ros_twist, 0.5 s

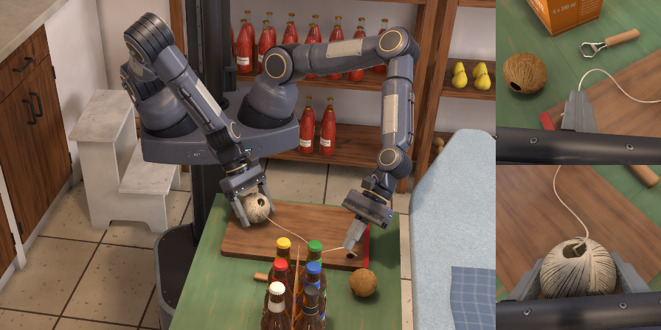R 440 50 822, 48 32 -82, 56 -83 0, 79. L 615 235 845, 43 -58 -69, -81 -59 -1, 0. Base. Camera 1714 -189 1884, -81 14 -57, 17 99 0

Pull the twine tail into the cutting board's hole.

right_twist: {linear: {x: 0.000, y: 0.000, z: 0.000}, angular: {x: 0.00, y: 0.00, z: 0.00}}
right_gripper: {position: 0.075}
left_twist: {linear: {x: 0.000, y: 0.000, z: 0.000}, angular: {x: 0.00, y: 0.00, z: 0.00}}
left_gripper: {position: 0.000}
cmd_vel: {linear: {x: 0.000, y: 0.000}, angular: {z: 0.000}}
